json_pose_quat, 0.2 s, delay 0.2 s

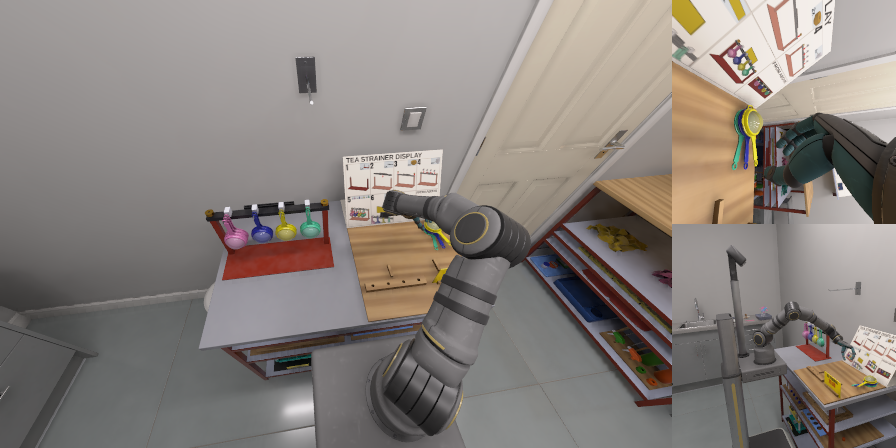R 518 -246 966, -26 -45 -85, 69 -71 17, 28, tips 13 19 105, 18 60 105, 3 59 105. Base. Head -8 47. Camera 19 147 1554, 67 -9 -73, -14 -99 0
{"arm": {"position": [0.518, -0.246, 0.966], "rotation": [0.174, 0.900, 0.342, -0.208], "gripper": 0.028, "thumb": [0.013, 0.019, 0.105], "index": [0.018, 0.060, 0.105], "middle": [0.003, 0.059, 0.105]}, "base": [0.000, 0.000, 0.000], "head": [-0.139, 0.821]}

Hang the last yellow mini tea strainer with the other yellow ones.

{"arm": {"position": [0.533, -0.356, 0.953], "rotation": [0.013, 0.990, 0.139, -0.021], "gripper": 0.027, "index": [0.018, 0.059, 0.106]}}
